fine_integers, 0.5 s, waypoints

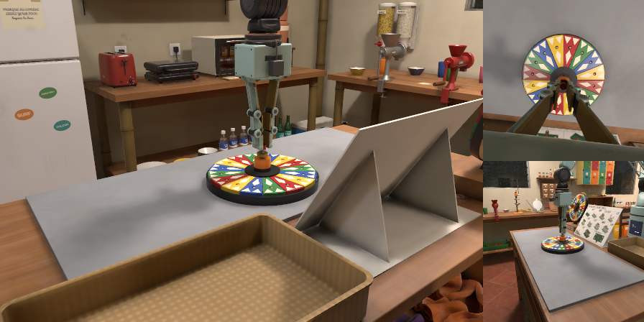R 782 -34 131, 0 0 -100, -1 -100 0, 17. Base. Camera 6 592 431, 76 -55 -34, -59 -81 -1
78237,-3370,13058,31410,-162,-49,1726,0,0,0

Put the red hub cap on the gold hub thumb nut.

78237,-3370,12508,31417,-163,4,783,-4,2,0
